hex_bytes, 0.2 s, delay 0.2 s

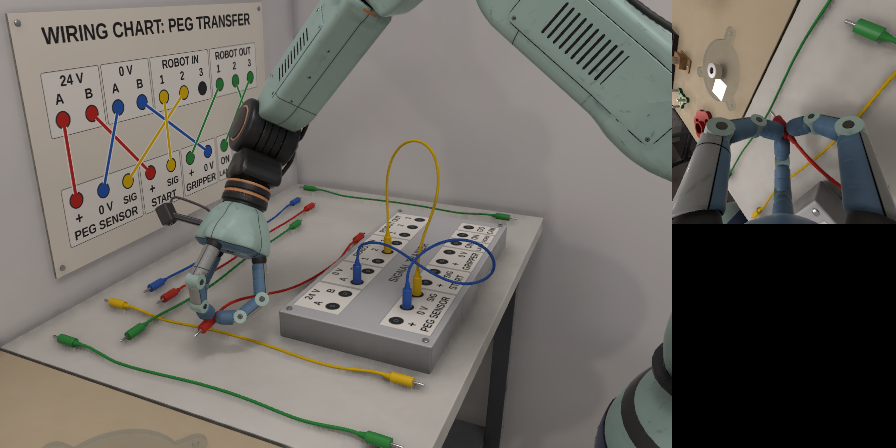R -159 383 670, -26 82 -51, 35 57 74, 8, tips 0 -9 130, 12 5 132, -13 5 132. Base. Camera 436, 0 36 93, 100 1 0

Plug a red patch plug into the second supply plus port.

79D7F56EE4FB7CF858FFF8007F380280080D80D80080D801800800800
